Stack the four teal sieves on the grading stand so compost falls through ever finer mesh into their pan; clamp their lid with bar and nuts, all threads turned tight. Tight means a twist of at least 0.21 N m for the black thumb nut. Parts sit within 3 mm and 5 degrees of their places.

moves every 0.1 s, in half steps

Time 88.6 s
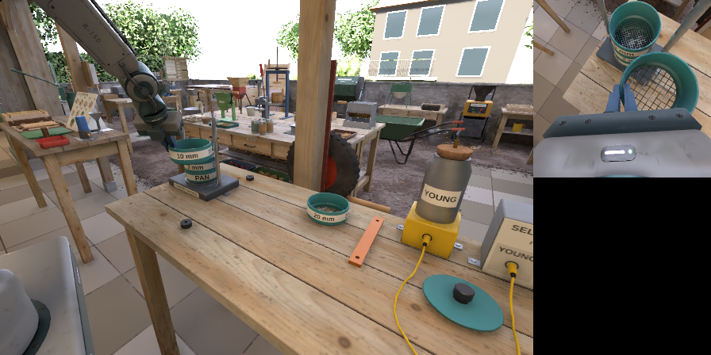C523 R426552431499584554600500502006e408446334

R450468597501478498500e483526550
R471482608500488500500
R486492612
R502502601
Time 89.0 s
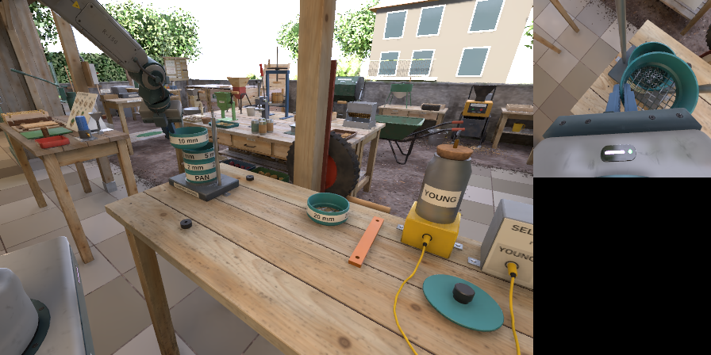C523 R420549451495584553600500509006e403454347

R510508587
R518510563
R522512541
R514508521
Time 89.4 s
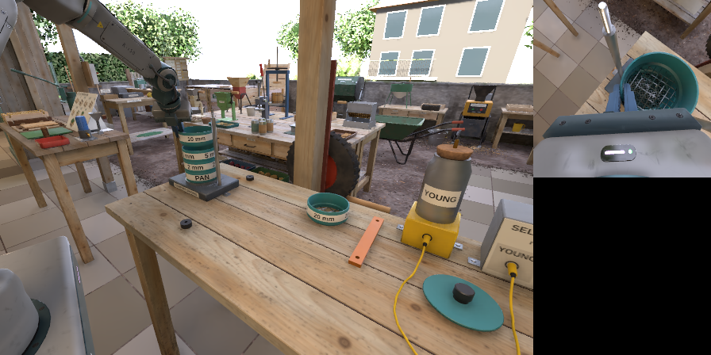C523 R423551466495584554600500509006e404463358

R508504506
hold
hold
R498506499
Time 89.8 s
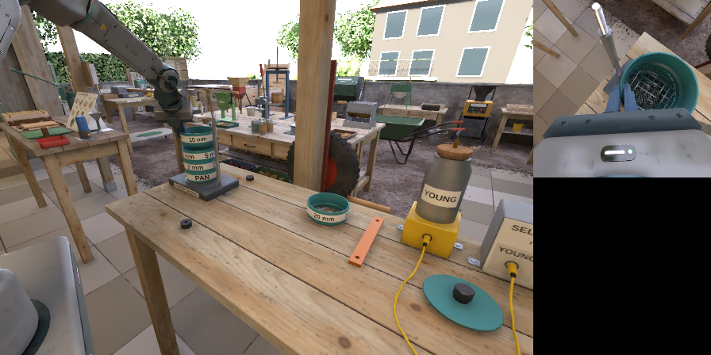C523 R424552466495584554600500509006e404464359

R496512499
R497518500
R500516500
R501516498
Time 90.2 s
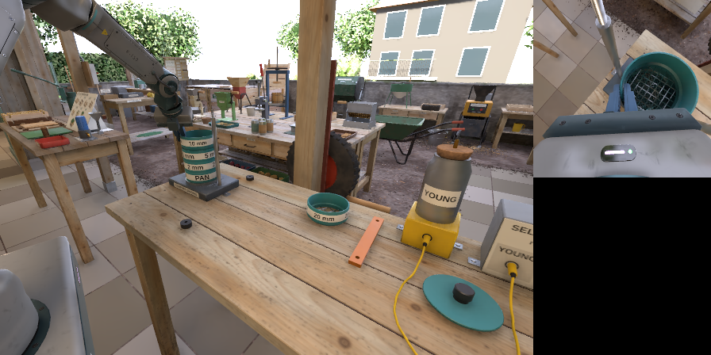C523 R423555466495584554600500509006e404465360

R501512498
hold
R500502500
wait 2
R500500500500500500520
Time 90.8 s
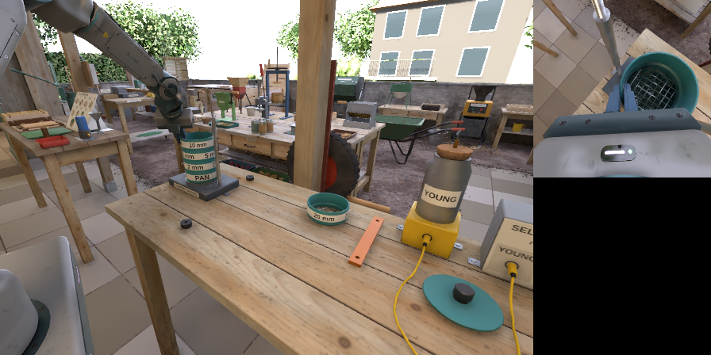C523 R423557466495584554600500509006e405465360

hold
hold
hold
R502492494
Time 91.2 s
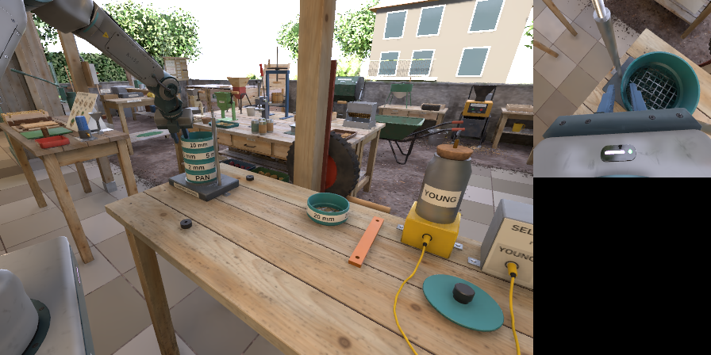C523 R423557466495584554600500509026e405465361

R502478484
R506456469
R514434451
R537438438500506500500
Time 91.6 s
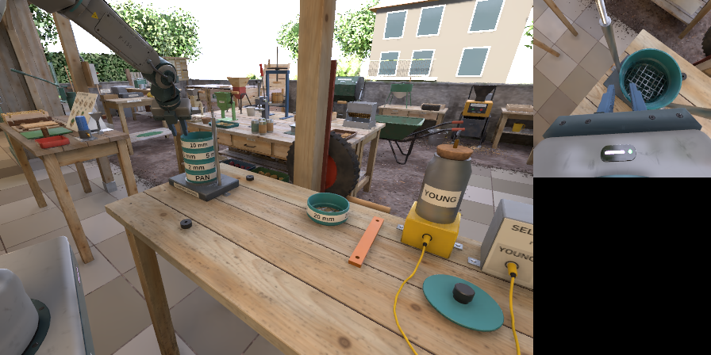C523 R425546458495584554600500509026e405459354

R568466433500516500500
R591496436500522500500
R601510438500522500500
R604512438500522500500
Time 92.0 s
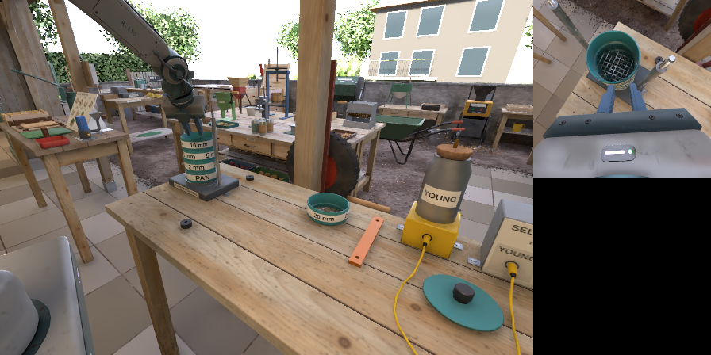C523 R444545445503584555600500494026e409452345

R602512437500522500500
R601514438498522499500
R601514438497522500500
R601514438500522500500
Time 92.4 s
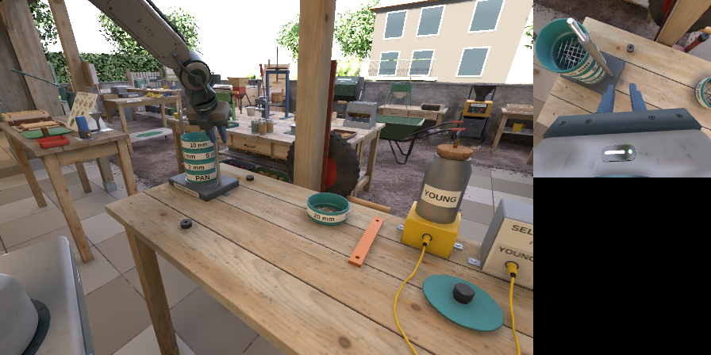C523 R465548432512584553598500478026e416450341

R601514438500522500500
R602516437500520500500
R601516438500520500500
R601518438500522500500
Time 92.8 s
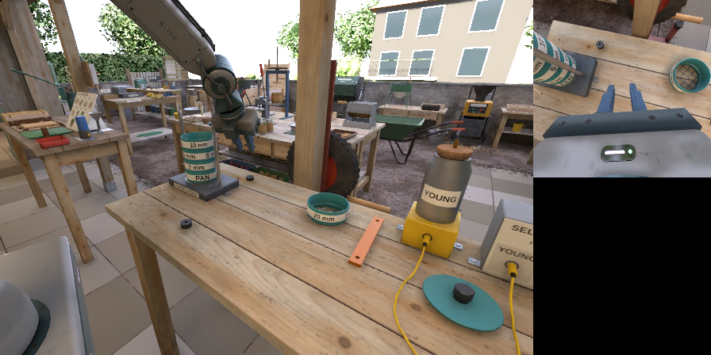C523 R486551419520584551593500464026e425450339

R600520437500522500500
R600520437500522500500
R600522437498522499500
R598524439498522499500
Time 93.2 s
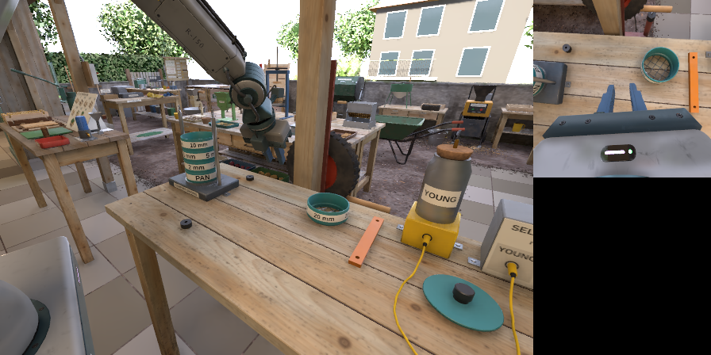C523 R507556406528584547586500449026e434452339

R598526439500522500500
R598526439500522500500
R597526440500522500500
R580524450500518500500
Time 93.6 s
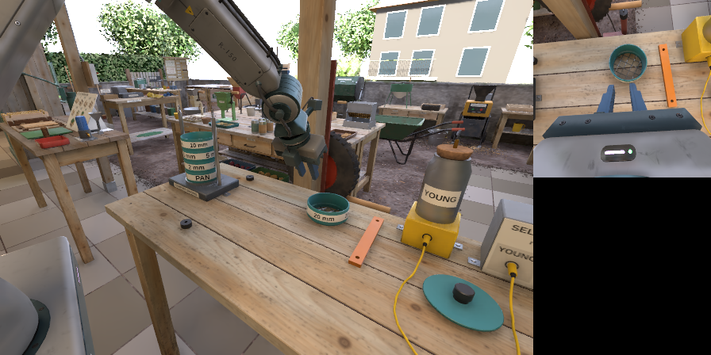C523 R527561393534584542577500436026e444456340

R558518463501512498500
R534510478501508498500
hold
hold
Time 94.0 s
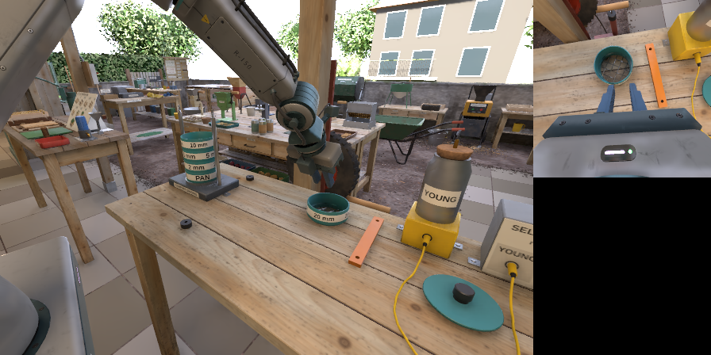C523 R534563389537584540574500433026e450459340

hold
hold
B503500504
B510500516
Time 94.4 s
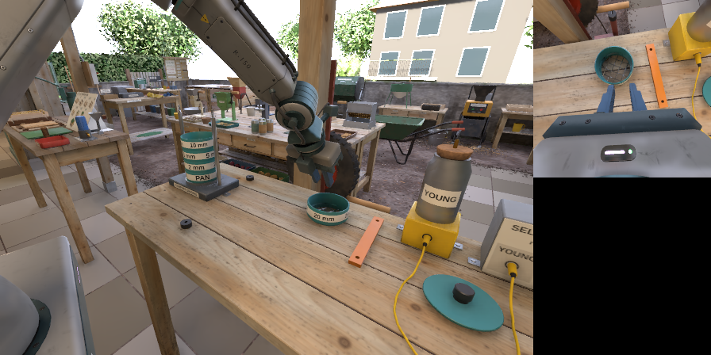C523 R533563390537584541574500433026e450459340

B520501535
R499502504 B531502553
R498502506 B538502564
B542503567
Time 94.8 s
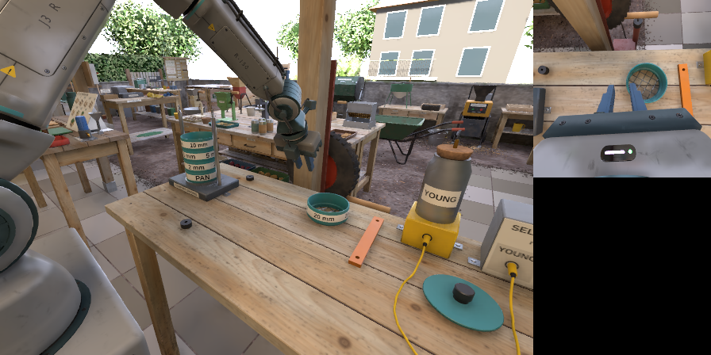C523 R525563420530584546584500445026e450459354

B541503567
B538502562
B531502550
B522501536
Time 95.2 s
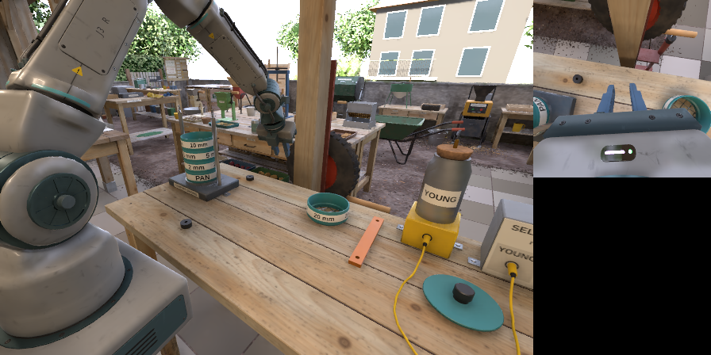C523 R510564450521584550592500461026e447459373

R500498497 B511500518
hold
R504498495
hold
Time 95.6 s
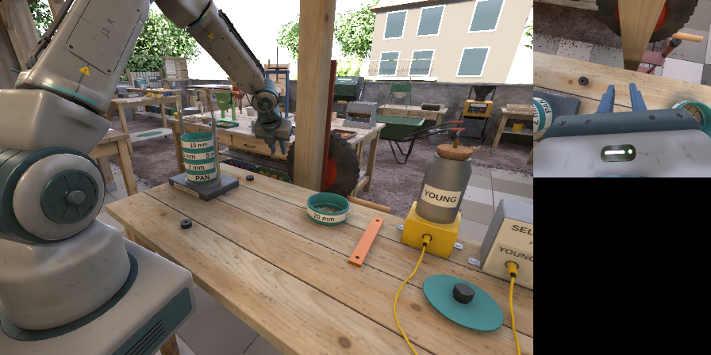C523 R509563452521584551592500462026e447459377

hold
hold
hold
R508504490500508500504 B500500500
R516512477500518500500
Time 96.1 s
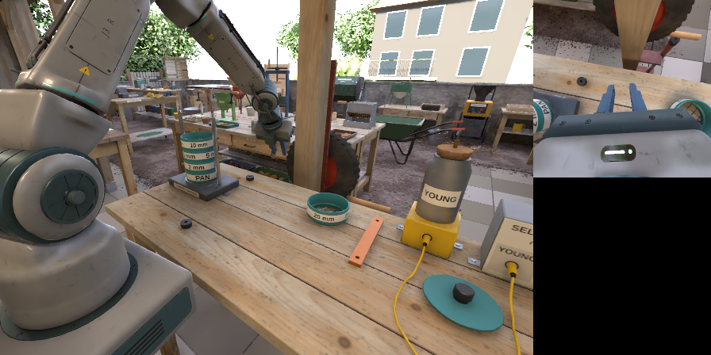C523 R510564450523584550591500458030e447459376

R530520461502532499500
R540526448501544497500
R544528440501550497500
R543530438502550499500
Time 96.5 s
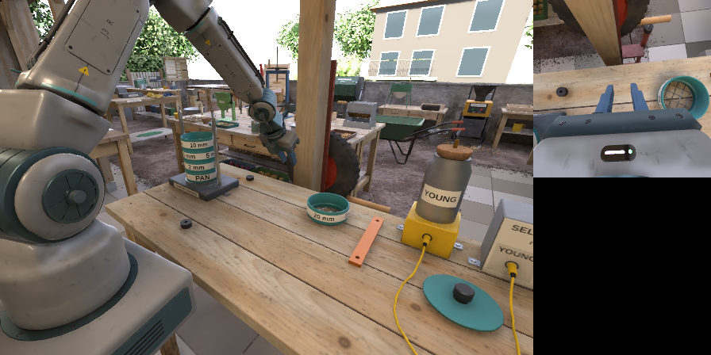C523 R518569440538583541574500432030e446459377

R543530438502550499500
R545532437501550497500
R540532438501550497500
R539530439501548497500
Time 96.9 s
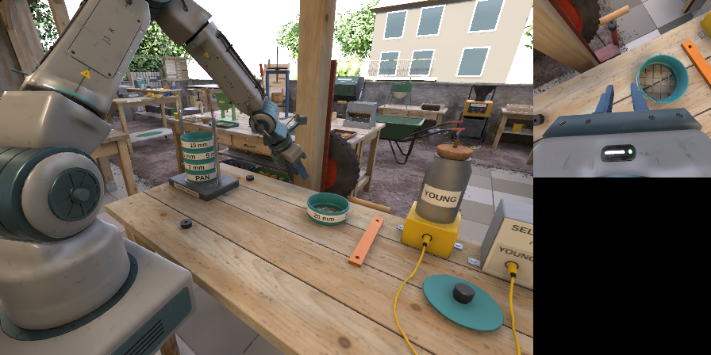C523 R526575428550582528549500413030e444464383

R531520453501538497500
R521514470501526497500
R511506483
R504502492500504500500
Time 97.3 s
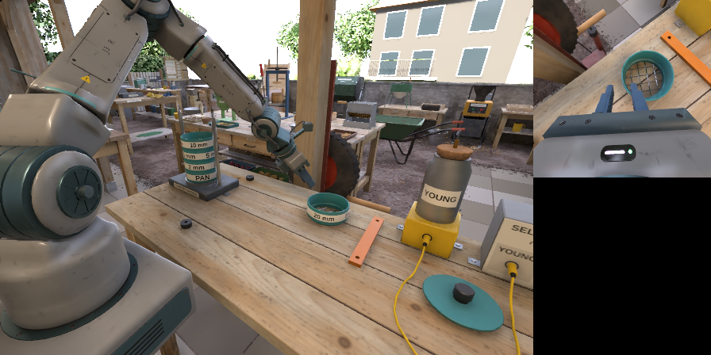C523 R531578421556581518530500405030e438470391

hold
hold
hold
hold
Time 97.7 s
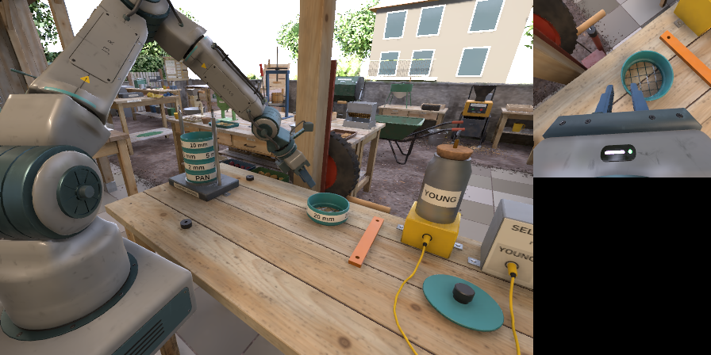C523 R531578421555581518530500405030e438470391

R506510501
R515524505
R529542507
R535554510
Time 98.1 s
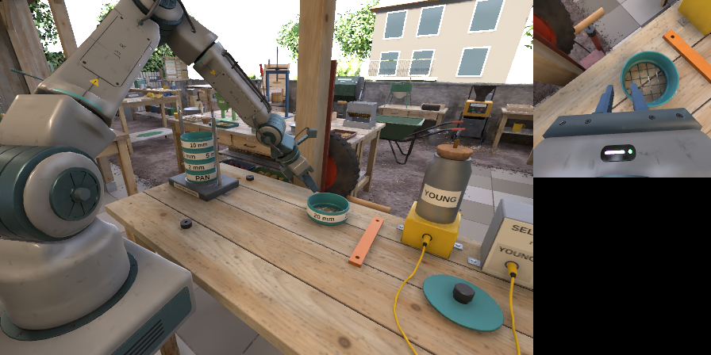C523 R535585422556581517530500405030e444472391

R534554509e595514481
R530544509e595508469
R523530509e572508474
R518522505e543512489
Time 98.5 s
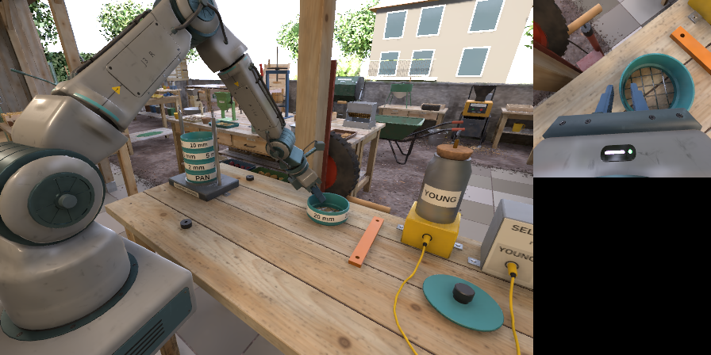C523 R541593423556581517530500405030e462475387

Re518510498
R501504502
hold
R500500500500500500470
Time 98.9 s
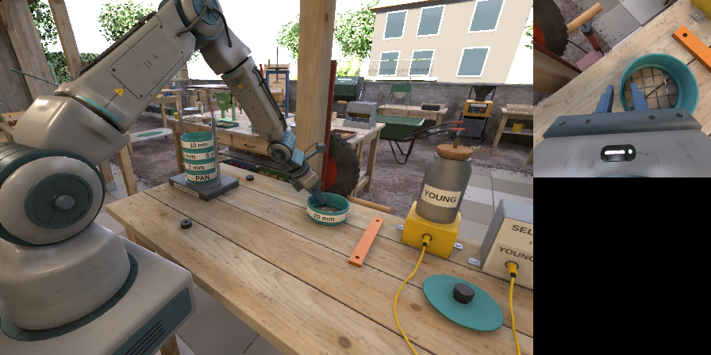C523 R541594424556581518530500405025e464476387

hold
hold
hold
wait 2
R501484502e492492498
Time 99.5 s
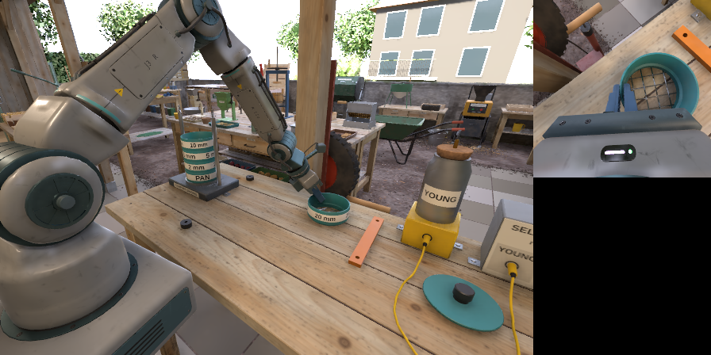C523 R541594424555581517530500405006e464476387

R498464501e491474482
R481436503500496500500e490448456
R454422504500490500500e485432438
R426426508500482500500e460432447
